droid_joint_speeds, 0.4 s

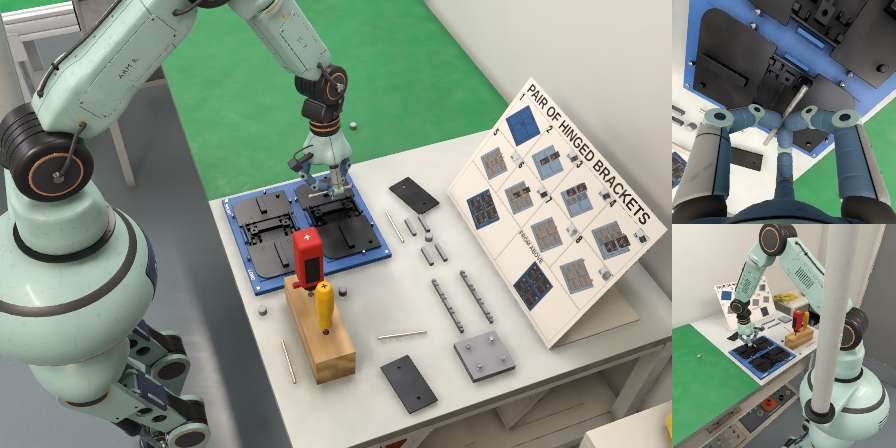R joints -10 41 106 -21 31 -60, 470 42 857, 0 -17 -98, 2 98 -17, 4, tips 0 -12 131, 8 5 131, -7 5 131. Torso joints 310. Base. Camera 116 -956 1927, 23 63 -74, 94 -35 -1

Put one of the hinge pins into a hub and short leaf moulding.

[0.01, 0.06, -0.01, -0.03, -0.05, 0.03, 1.00, 0.000, 0.000, 0.000, 0.000, 0.000, 0.000, 0.000, 0.000, 0.000, 0.000, 0.000, 0.000, 0.000]
